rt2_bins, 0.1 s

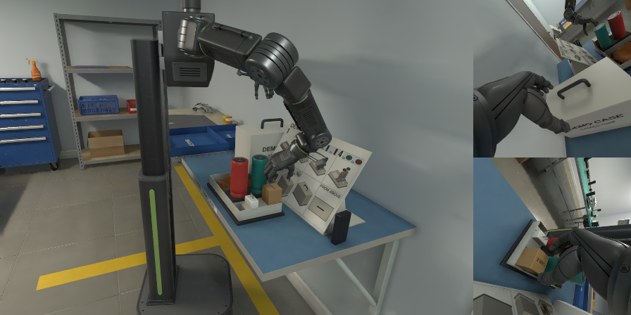R 343 -280 952, 6 46 -88, -99 -8 -11, 48, tips 13 9 105, 17 69 105, 4 70 106, -10 69 102, -23 70 92. L 384 326 1121, 11 -17 -98, -53 83 -20, 72, tips 13 3 104, 18 -81 105, 3 -81 105, -10 -82 102, -23 -82 89. Base. Camera 104 -1140 1357, 10 93 -36, 99 -10 3

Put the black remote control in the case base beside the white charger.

0 131 121 133 124 130 114 119 128 128 128 128 127 128 128 127 128 128 128 128 128 128 128 128 128 128 128 128 128 27 128 128 128 128 128 128 128 128 128 128 128 128 128 128 128 128 128 128
